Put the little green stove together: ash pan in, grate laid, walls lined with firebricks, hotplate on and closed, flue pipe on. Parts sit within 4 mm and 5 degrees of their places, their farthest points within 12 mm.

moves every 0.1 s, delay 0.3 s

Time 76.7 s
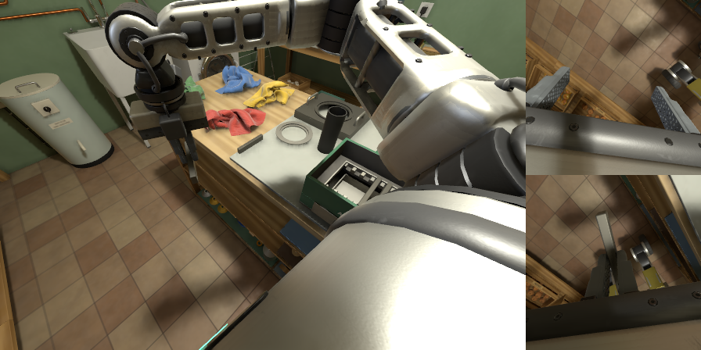C549 R464574322500600500594500534011e534517339 L399550266484597520591522465110e407477186 E462550

R501500500500501500500 B500500424
B500500420
B500500418
B500500417
R500499500 B500500416
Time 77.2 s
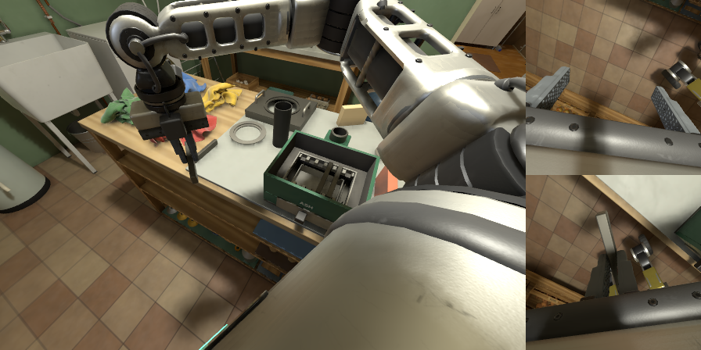C549 R464574322500600500594500534011e537517339 L399550266484597520591522465110e406477189 E462550

B500500416
B500500418
L500500500 B500500420
B500500423
B500500427
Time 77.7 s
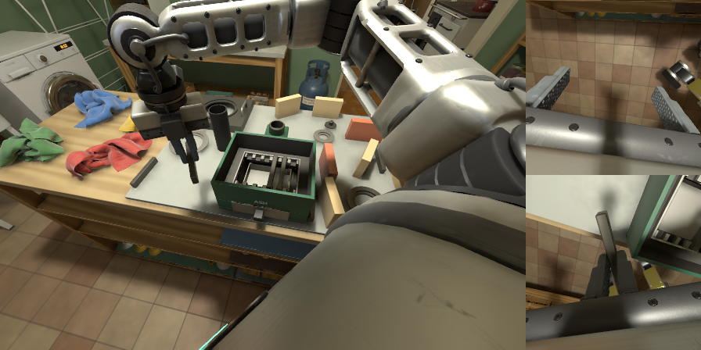C549 R464575322500600500594500534011e534517339 L399550266484597520591522465110e407477186 E462550

B500500431
B500500436
B500500442
L500500499 B500500449
R499499500 B500500455
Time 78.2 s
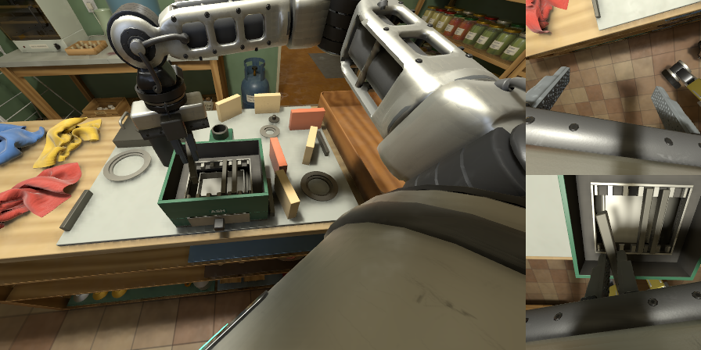C549 R464575322500600500594500534011e534517339 L399550266484597520591522465110e407477186 E462550

B500500463
B500500471
R500499499 L499500499 B500500479
B500500487
R499499499500499500500
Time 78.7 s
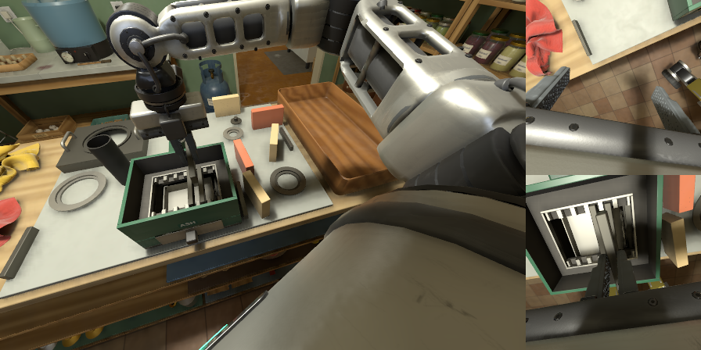C549 R464575322500600500594500534011e534517339 L399550266484597520591522465110e407477186 E462550

hold
hold
hold
R500500500
R502505501
